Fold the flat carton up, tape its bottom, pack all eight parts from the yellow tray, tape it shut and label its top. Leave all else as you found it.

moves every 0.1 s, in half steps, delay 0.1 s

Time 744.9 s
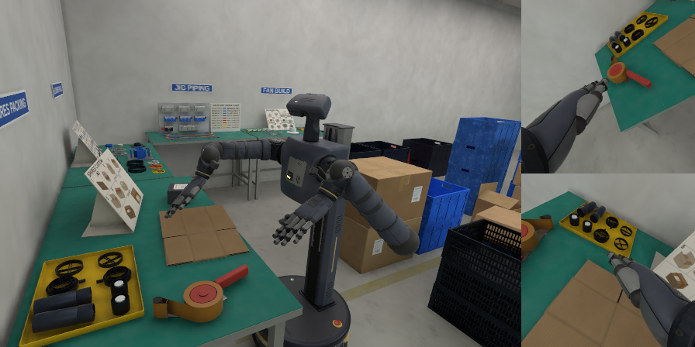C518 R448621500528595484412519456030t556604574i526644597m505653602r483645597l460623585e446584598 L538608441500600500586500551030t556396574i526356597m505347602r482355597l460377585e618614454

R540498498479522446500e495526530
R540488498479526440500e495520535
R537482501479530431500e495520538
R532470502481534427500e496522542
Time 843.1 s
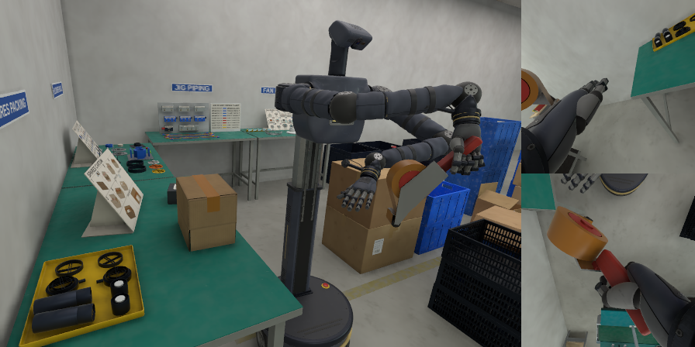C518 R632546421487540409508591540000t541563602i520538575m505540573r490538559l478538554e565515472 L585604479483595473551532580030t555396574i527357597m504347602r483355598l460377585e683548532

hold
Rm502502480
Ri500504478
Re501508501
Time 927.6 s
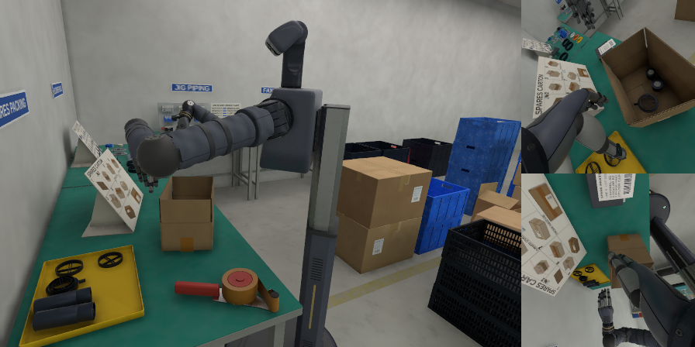C518 R397566579454510412539591490029t556604574i527644597m504653602r482645598l460621588e482569613 L408593487510598486529483406095t516508624i521398625m504398625r487398622l472399604e449541403

L423550421507456502500
L424554420506458503500e519504485
L429560422504462504500e512506492
L433564423501464504500e506510497
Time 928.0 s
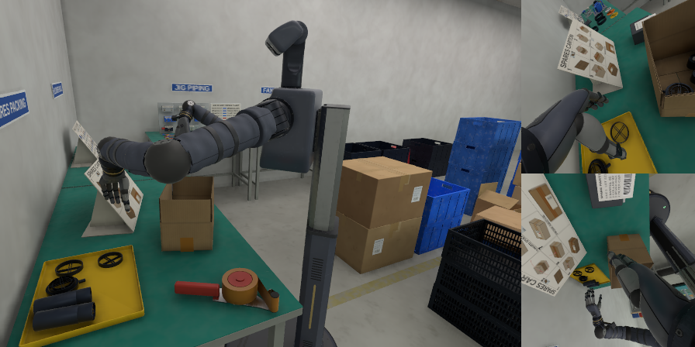C518 R398566579454510412539591490029t556604574i527644597m504653602r482645598l460621588e482569613 L390603470512599496559489420095t516508624i521398625m504398625r487398622l472399604e455542398

L437566422500466506500
L440566422498470507500
L441566421498474507500
L443566419497478508500
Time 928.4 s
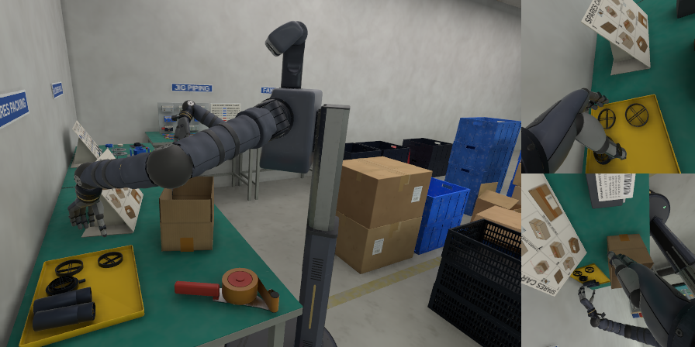C518 R397566579454510412539591490029t556604574i527644597m504653602r482645598l460621588e482569614 L376618452510600500578492438095t516508624i521398625m504398625r487398622l472399604e455546399

L444566418496482507500
L450562424496484507500
L472538455
L493514487497498503500
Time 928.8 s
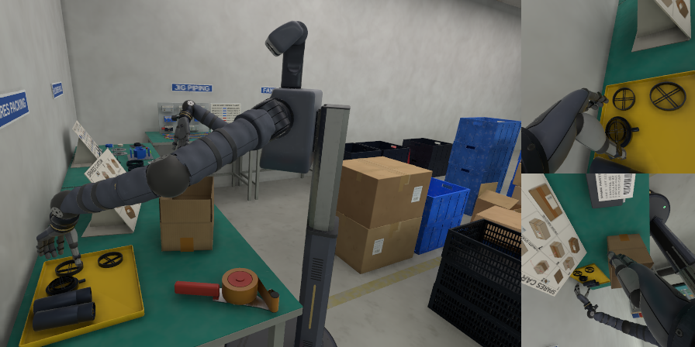C518 R397566579454510412539591490029t556604574i527644597m504653602r482645598l460621588e482569614 L363632434505600499587495450095t516508624i521398625m504398625r487398622l472399604e452553404

hold
hold
hold
L499500501
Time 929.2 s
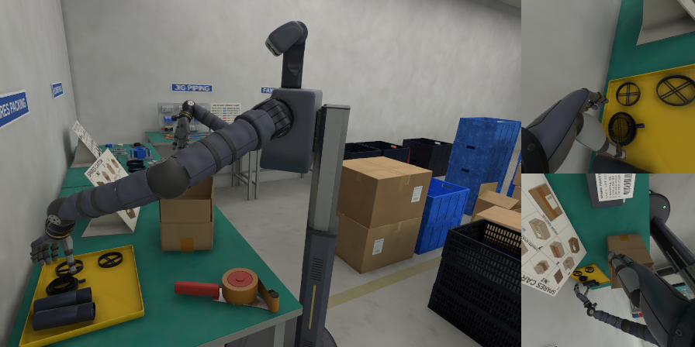C518 R398566579454510412539591490029t556604574i527644597m504653602r482645598l460621588e482569613 L362633432504600498587495451095t516508624i521398625m504398625r487398622l472399604e452554405

L499500501
L499500501
hold
L500498503
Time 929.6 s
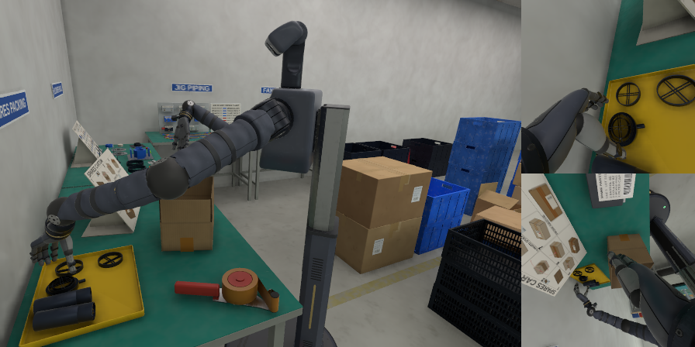C518 R397566579454510412539591490029t556604574i527644597m504653602r482645598l460621588e482569613 L362634432504600498587495451095t516508624i521398625m504398625r487398622l472399604e452554405

hold
L500500500
L500514500t500502500i500498500m500498500r500498500l500498499
L500538500500504500500
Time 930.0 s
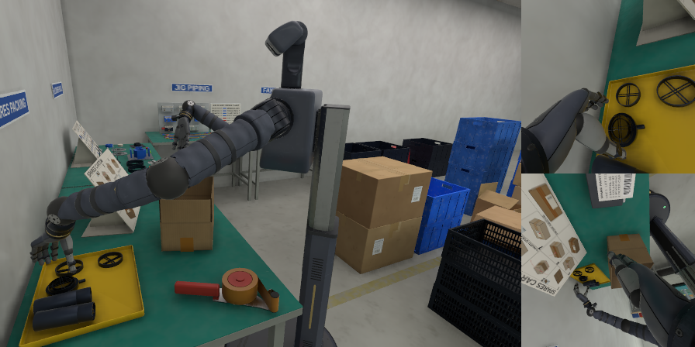C518 R397566579454510412539591490029t556604574i527644597m504653602r482645598l460621588e482569613 L362633432504600498587495451095t516508624i521398625m504398625r487398622l472399604e452554405

L500552500500506500500r500498500
L501552499
L500546500
L500542500
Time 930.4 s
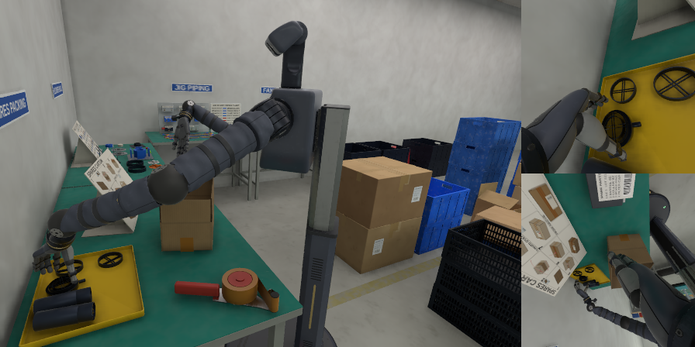C518 R397566579454510412539591490029t556604574i527644597m504653602r482645598l460621588e482569613 L362643432504600498586495449096t515510624i521397625m504396625r487396622l472397603e451560410

L500530500
L501514499
L500502500
hold
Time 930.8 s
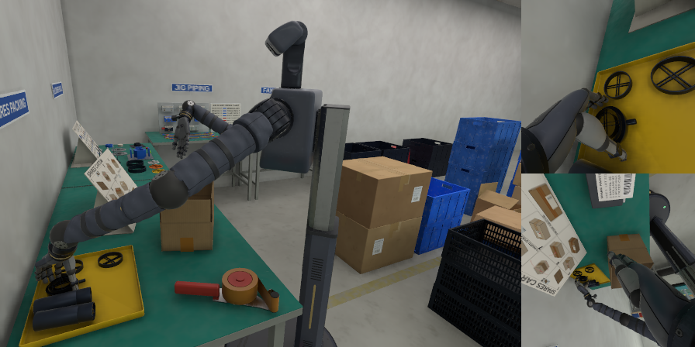C518 R397566579454510412539591490029t556604574i527644597m504653602r482645598l460621588e482569613 L362650432504600498586495449096t515510624i521397625m504396625r487396622l472397603e450565414

hold
hold
hold
L501498499
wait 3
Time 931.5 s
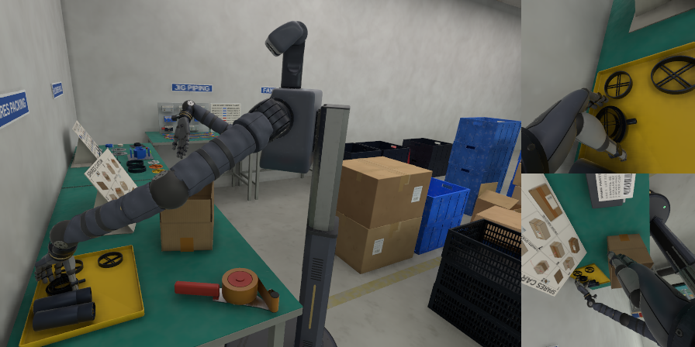C518 R397566579454510412539591490029t556604574i527644597m504653602r482645598l460621588e482569613 L362650432504600497586495449096t515510624i521397625m504396625r487396622l472397603e450564414

Lt500493501i500506501m500505500r500505500l500503502
hold
Li500505500m500505500r500505500l500503502
Lt499496500i500503500m500505500r500505500l500503501
Li500503500m500505500r500505500l501503502
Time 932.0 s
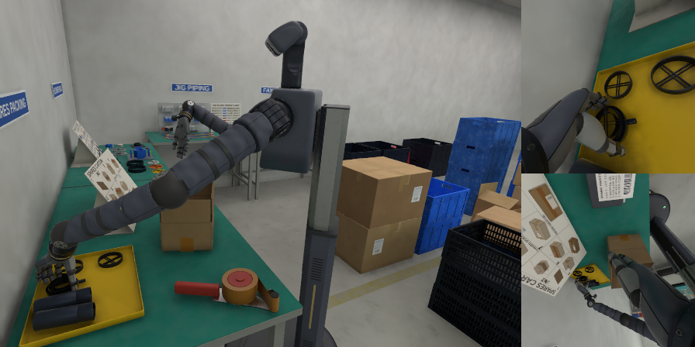C518 R397566579454510412539591490029t556604574i527644597m504653602r482645598l460621588e482569613 L362650432504600498586495449087t516504625i521402626m504401625r487400622l472400605e450564414

Lt500497500i500503500m500505500r500505500l500505502
Lt500497500i500503500m500505500r500505500l500505502
Lt500501500i500503500m499500500r500505500l500502501
Li500503500m500499500r500505500l500508502
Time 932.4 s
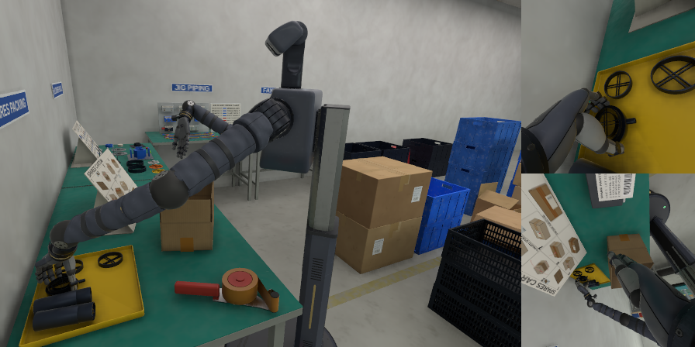C518 R397566579454510412539591490029t556604574i527644597m504653602r482645598l460621588e482569613 L362650432504600498586495449079t515501625i521407626m504406625r487407622l472407608e450564414

Lr500505500
Lt500501500i500503500r500505500l500506501
Li500503500r500505500l500504500
Li500503500r500499500
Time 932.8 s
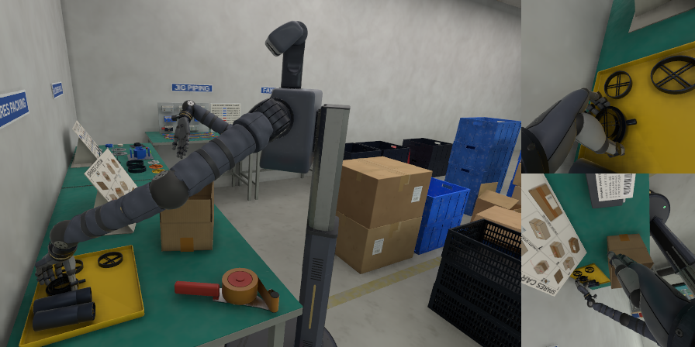C518 R397566579454510412539591490029t556604574i527644597m504653602r482645598l460621588e482569613 L362650432504600498586495449080t515503624i521410626m504406625r487413622l472415610e450564414

Li500503500l500503499
Li500499500r500499500l500499500
Lt500482502i500507500m500505500r500502500l500493500
Lt501464499i499516499m500510499r500504500
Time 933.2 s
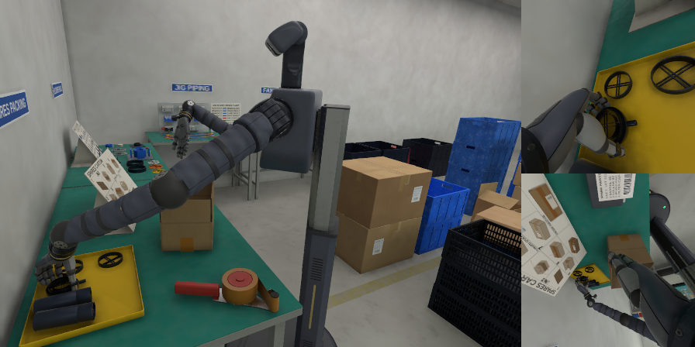C518 R397566579454510412539591490029t556604574i527644597m504653602r482645598l460621588e482569613 L362650432504600498586495449081t515504624i521411626m504406625r487413622l472418609e450564414

Lt502453495i499524498m500512499r501506500
L501482501500502500500i499525497r501508500e497482489
L501452504t502456493i499526497m500513499l500501500
L512434519499504499500t501462491i499522496m501514498r501510499l500504500
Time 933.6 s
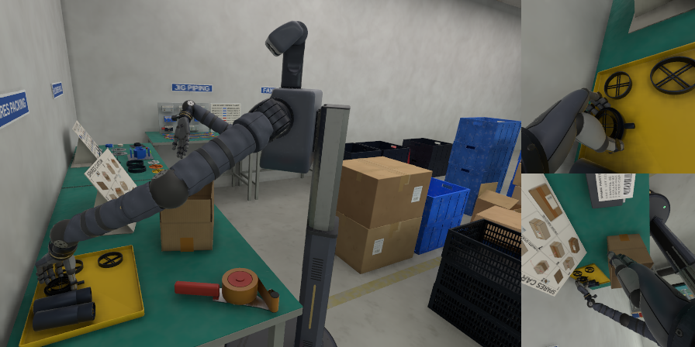C518 R397566579454510412539591490029t556604574i527644597m504653602r482645598l460621588e482569614 L362648432504600498586495449062t517491626i521418626m504411625r487413622l472411609e450563413

L528428545500508497500t500462490i499522496m501515498l500505500
L541430563502512496500t500461490i499523496m501515498l500504500
L546430575502516496500t500459490i499524496m500516498r502511499l500504500
L547430579502520496500t500458489i499525495m500517497l500504500
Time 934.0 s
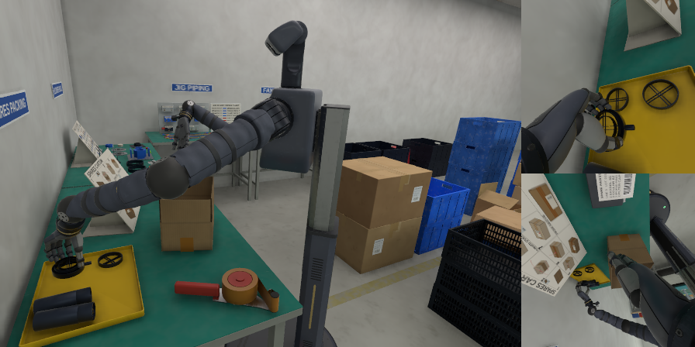C518 R397566579454510412539591490029t556604574i527644597m504653602r482645598l460621588e482569613 L367633441505600497582494444060t517491625i522419625m504413625r486414622l472417610e453553404

L546432578500524494500
L546434578500526494500
L546434581500528497500t499457489i498522495m501515498r502510499e493476498
L547434582500530497500
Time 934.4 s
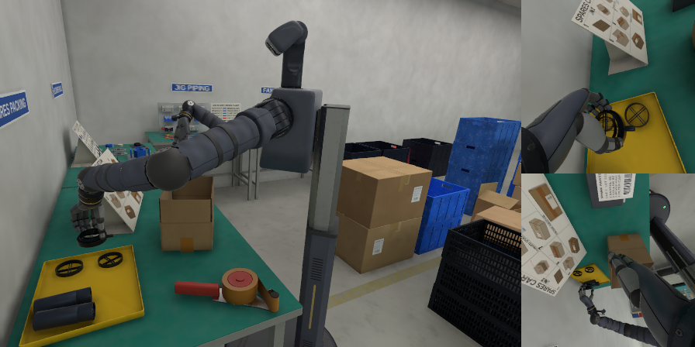C518 R397566579454510412539591490029t556604574i527644597m504653602r482645598l460621588e482569614 L376620456507600496573492432059t517492625i522421625m504414625r487415622l472421610e454547400

L547436582500530497500
L549442583500532497500
L550444585500534497500
L554448586500534497500
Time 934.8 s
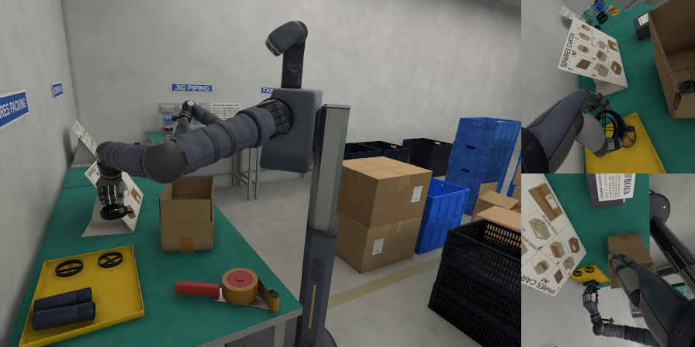C518 R398566579454510412539591490029t556604574i527644597m504653602r482645598l460621588e482569613 L389604476507600493553490416059t515492625i522422625m504414625r487415622l472421610e451543402

L557454587500534497500
L558460588500536500500e466494537
L561466588500534500500
L565474590500532500500
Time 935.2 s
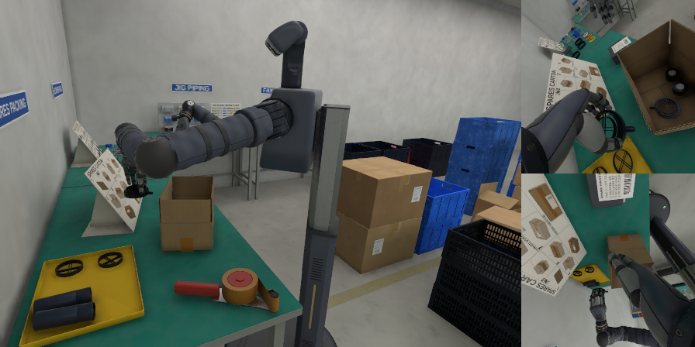C518 R397566579454510412539591490029t556604574i527644597m504653602r482645598l460621588e482569613 L401593496506599491528490405059t515492625i522422625m504414625r487415622l472421610e444543409

L568482590500530500500
L570490588499528501500
L571496587500526503500e466504566
L574502584500522503500
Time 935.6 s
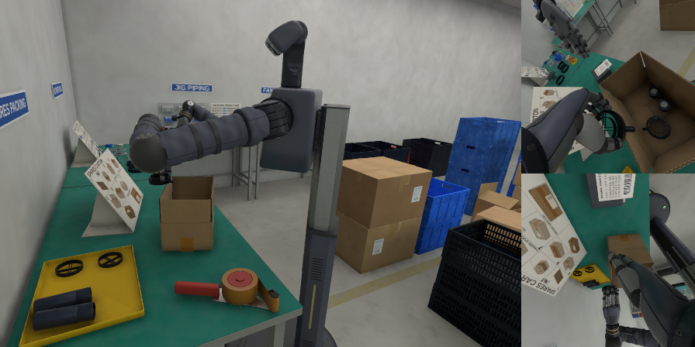C518 R397566579454510412539591490029t556604574i527644597m504653602r482645598l460621588e482569613 L416589515503599489505489401059t515492625i522422625m504414625r487415622l472421610e436544421

L575510583499518501500
L559512563499514501500
L526506528
hold
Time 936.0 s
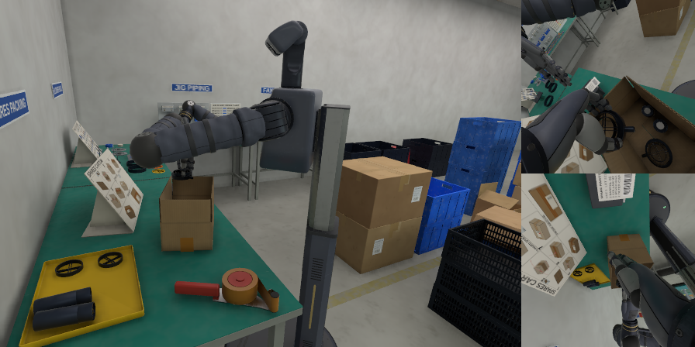C518 R398566579454510412539591490029t556604574i527644597m504653602r482645598l460621588e482569614 L431591533499599488491488401059t515492625i522422625m504414625r487415622l472421610e430546436

hold
L500500497
hold
L506500500500506500500
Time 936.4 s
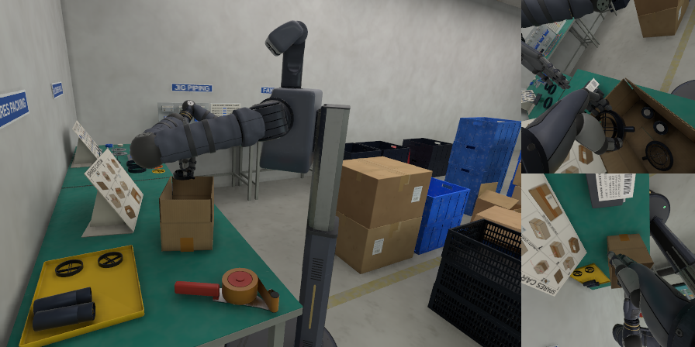C518 R397566579454510412539591490029t556604574i527644597m504653602r482645598l460621588e482569614 L431591533499599488491488401059t515492625i522422625m504414625r487415622l472421610e430546436

L513498499500514500500
L514526498500514500500
L507576499
L501612499501502499500
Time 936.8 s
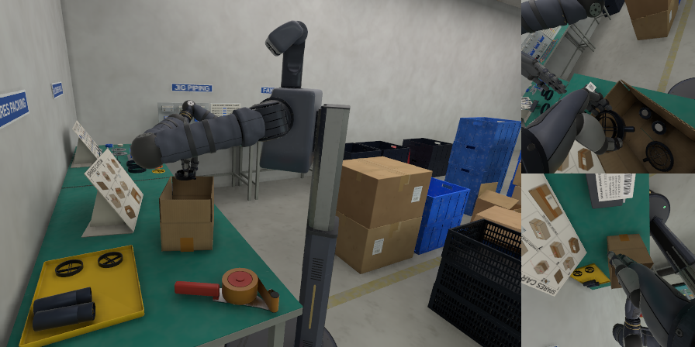C518 R398566579454510412539591490029t556604574i527644597m504653602r482645598l460621588e482569614 L433593533498599488483488402059t515492625i522422625m504414625r487415622l472421610e431548437

L499618499e518550499
L500616500e517546506
L500616500e518548510
L501614499
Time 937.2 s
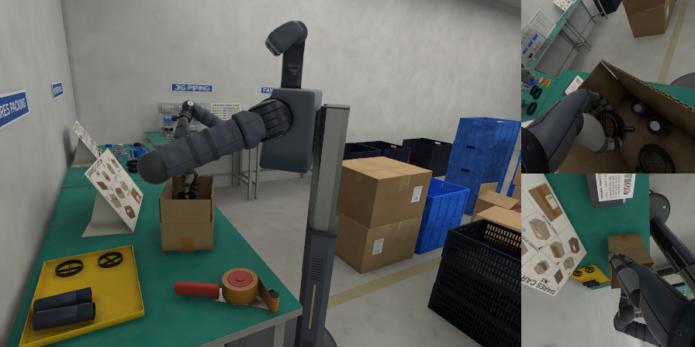C518 R397566579454510412539591490029t556604574i527644597m504653602r482645598l460621588e482569614 L433619533499599488482488402059t515492625i522422625m504414625r487415622l472421610e434559437

L500608500
L500590500
L501564499
L500538500r503511499
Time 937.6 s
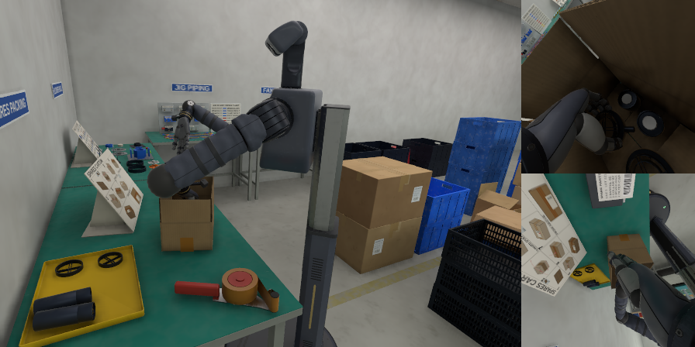C518 R397566579454510412539591490029t556604574i527644597m504653602r482645598l460621588e482569614 L433642533499599488482488402059t515492625i522422625m504414625r487415622l472421610e439569440

hold
L500502500
hold
hold
Lt499477497i498511498m500507499r501505500
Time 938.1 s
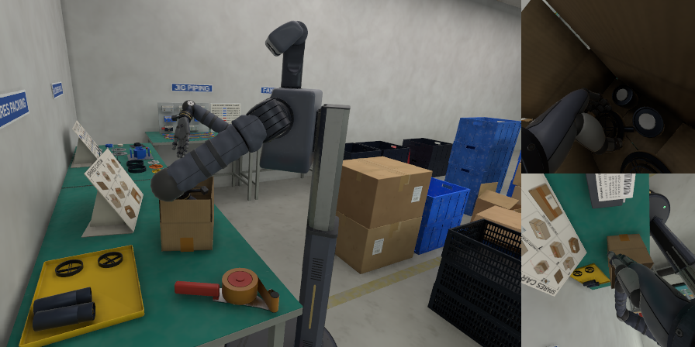C518 R397566579454510412539591490029t556604574i527644597m504653602r482645598l460621588e482569614 L433647533499599489482489402060t515492625i522422625m504414625r488415621l472421610e440572441

Lt500499500i500501500m500501500r500501500
Lt500501500i500498500m500498500r500498500l500498500
Lt500502500i500497500m500497500r500497500l500497500
Lt500502500i500496500m500496500r500496500l500496500
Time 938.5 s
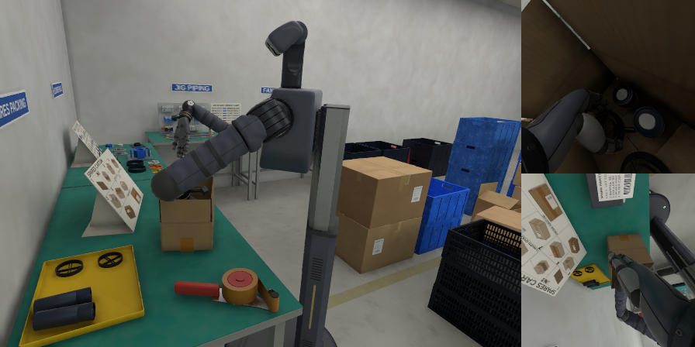C518 R397566579454510412539591490029t556604574i527644597m504653602r482645598l460621588e482569614 L433647533499599489482489402063t515495624i522421625m504413625r487414622l472420610e440572441

Lt500506500i500490500m500493500r500493500l500490499
Lt500512499i500484500m500485500r500488500l500484496
Lt500511500i499487501m500486500r500486500l500485495
Li499492500m500493500r500493500
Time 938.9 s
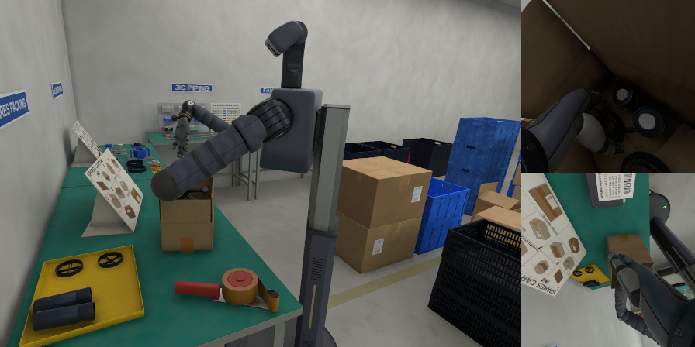C518 R397566579454510412539591490029t556604574i527644597m504653602r482645598l460621588e482569614 L433647533499599489482489402081t515502624i522409626m504404626r487405622l472408608e440572441

Lt500501501i499495500m500501500
L500484500
L500458500
L500430500
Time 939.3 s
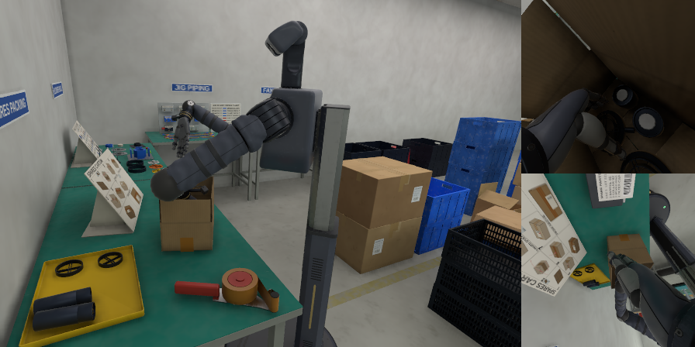C518 R397566579454510412539591490029t556604574i527644597m504653602r482645598l460621588e482569614 L433646533499599489482489402095t515509624i521398626m504398626r487398622l472401605e440571441

L503406500
L501390499e476448487
L500386500e475444491
L500386500e479446492
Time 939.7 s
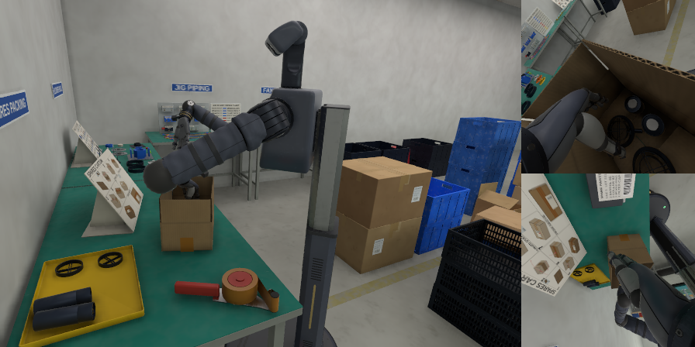C518 R397566579454510412539591490029t556604574i527644597m504653602r482645598l460621588e482569614 L433626533498599489482489402094t515507624i521398626m504399626r487398622l472401605e436563437

L499386499
L488394490500498500500
L472406474500494500500
L453432456503484500500
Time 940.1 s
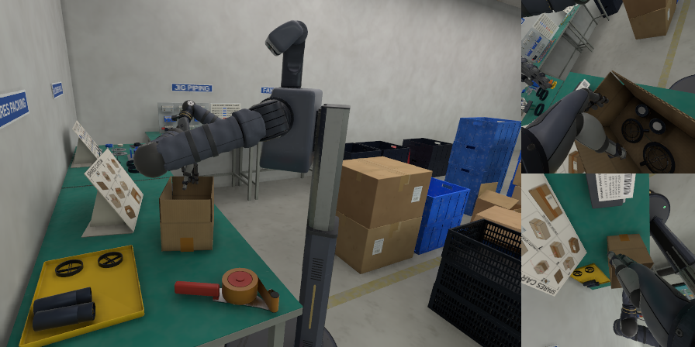C518 R398566579454510412539591490029t556604574i527644597m504653602r482645598l460621588e482569613 L432601532498599489483489402094t515508624i521398626m504399626r487398622l472401605e432551435

L431468439507470499500
L419494426508460500500
L416510420508454500500
L416520420507450499500e537494437
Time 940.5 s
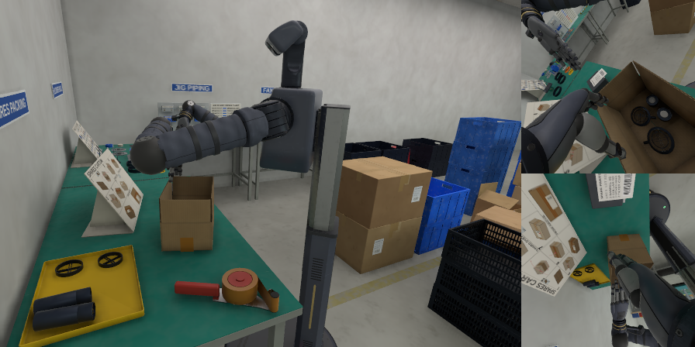C518 R397566579454510412539591490029t556604574i527644597m504653602r482645598l460621588e482569613 L418592519500600493504493400094t515508624i521398626m504399626r487398622l472401605e437546422

L417528424507448499500e534494449
L419534426506446500500
L421540426504446499500
L423544427501446499500
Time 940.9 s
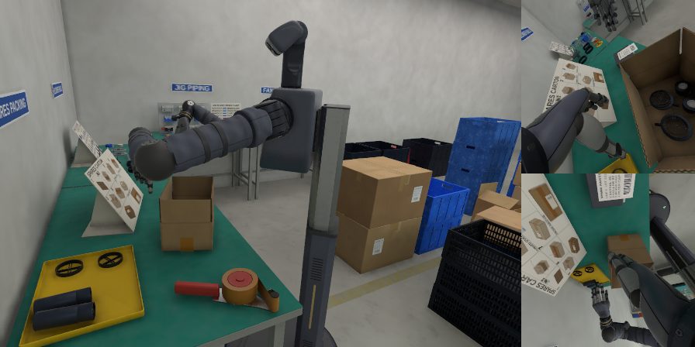C518 R398566579454510412539591490029t556604574i527644597m504653602r482645598l460621588e482569614 L400598502502600499543498410094t515508624i521398626m504399626r487398622l472401605e445546409

L424548428501444499500
L426552430501444501500
L427556431501446501500
L428558433500448500500
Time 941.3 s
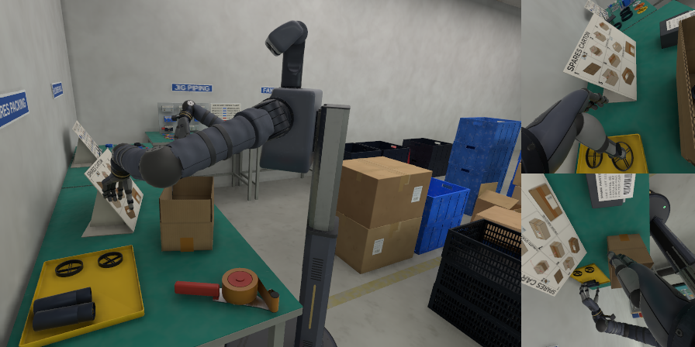C518 R397566579454510412539591490029t556604574i527644597m504653602r482645598l460621588e482569614 L383609486503600503576499436094t515508624i521398626m504399626r487398622l472401605e448549406

L428558433497448500500
L428558433497450503500e488518522
L428558433496452504500e486524529
L427558434494454503500e482532542
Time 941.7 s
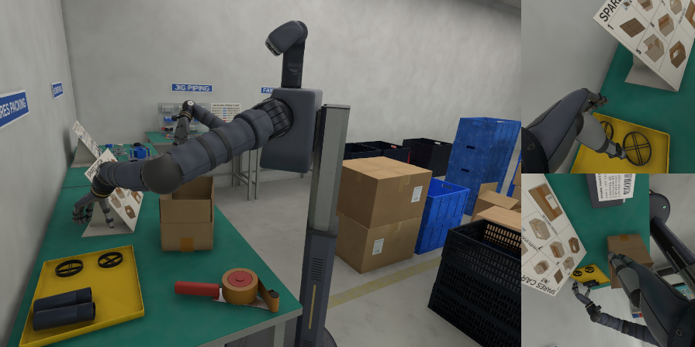C518 R397566579454510412539591490029t556604574i527644597m504653602r482645598l460621588e482569613 L367622470502600503596499470094t515508624i521398626m504399626r487398622l472401605e448553409

L428560436494456503500e479532550
L446544452496466504500e480522543
L475520479
L494502497
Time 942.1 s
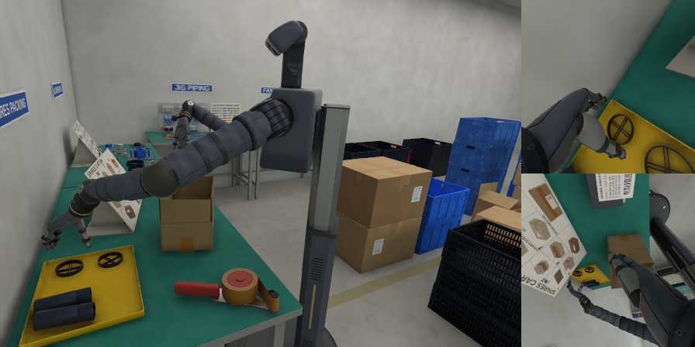C518 R397566579454510412539591490029t556604574i527644597m504653602r482645598l460621588e482569613 L352634456500600501600500502094t515508624i521398626m504399626r487398622l472401605e443559419

hold
hold
hold
hold
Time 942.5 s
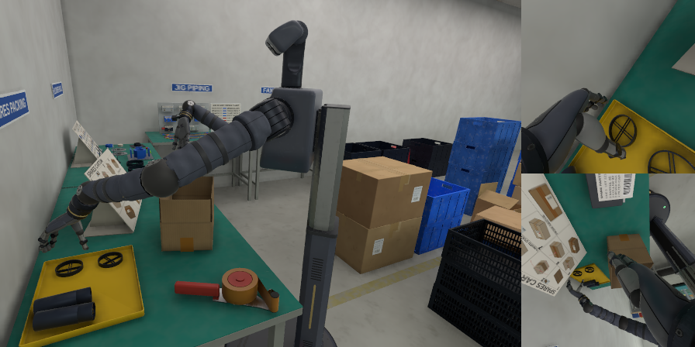C518 R398566579454510412539591490029t556604574i527644597m504653602r482645598l460621588e482569613 L352634456500600500600500503094t515508624i521398626m504399626r487398622l472401605e443559419

L500502503
hold
hold
hold
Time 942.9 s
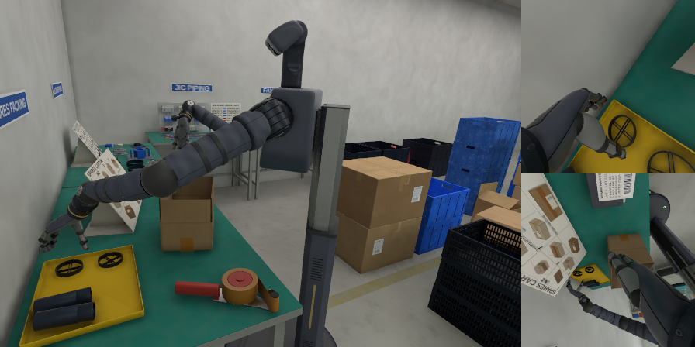C518 R397566579454510412539591490029t556604574i527644597m504653602r482645598l460621588e482569613 L351634456500600500600500503094t515508624i521398626m504399626r487398622l472401605e443560419

L500524497t500501500m500499500r500499500l500498499
L502550496
L502554496
L500548497
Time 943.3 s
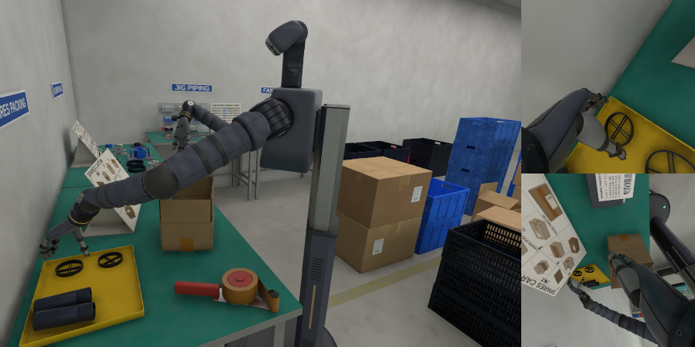C518 R397566579454510412539591490029t556604574i527644597m504653602r482645598l460621588e482569613 L352641455500600500600500503096t515509624i521398626m504398626r487397622l472399604e443562422

L500544500
L501538501
L500520500
L500506500
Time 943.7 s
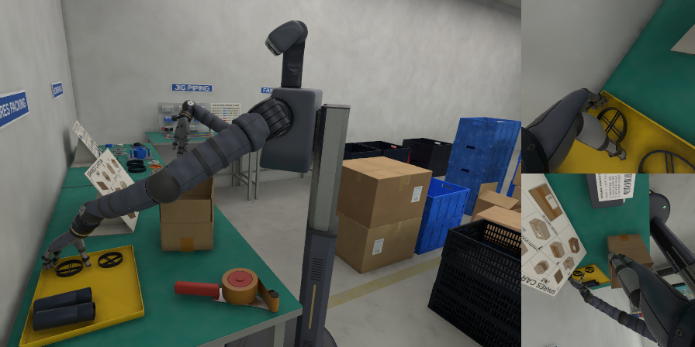C518 R397566579454510412539591490029t556604574i527644597m504653602r482645598l460621588e482569613 L352650455500600500600500503096t515509624i521398626m504398626r487397622l472399604e443567427

hold
L501500499
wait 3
L501498499
hold
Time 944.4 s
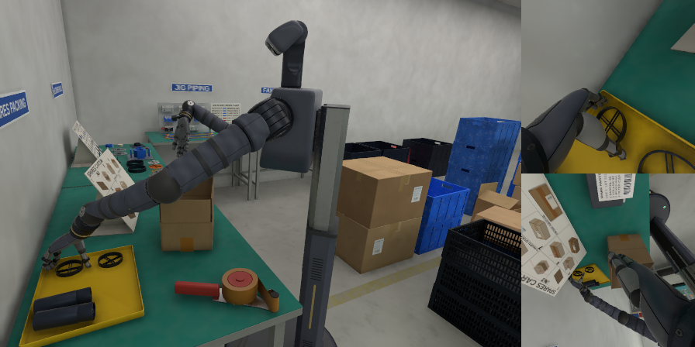C518 R397566579454510412539591490029t556604574i527644597m504653602r482645598l460621588e482569613 L352650455500600500600500503096t515509624i521398626m504398626r487397622l472399604e443567427

hold
hold
Lt500495500i500503500m500504500r500504500l500504502
L500500500
Lt500495500i500503500m500504500r500504500
